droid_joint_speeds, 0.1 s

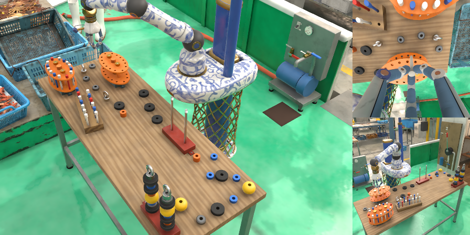R joints 18 49 -54 77 40 73 54, 418 -414 249, 0 -1 -100, -61 -79 1, 9, tips 0 -11 146, 11 7 146, -11 7 146. Torso joints 578. Base. Camera 1098 1300 1326, -44 -60 -67, -82 58 1

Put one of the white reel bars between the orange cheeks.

[0.38, -0.03, 0.03, -0.20, -0.09, 0.15, -0.38, 0.84, 0.000, 0.000, 0.000, 0.000, 0.000, 0.000, 0.000, 0.000, 0.000, 0.000, 0.000, 0.000, 0.00]
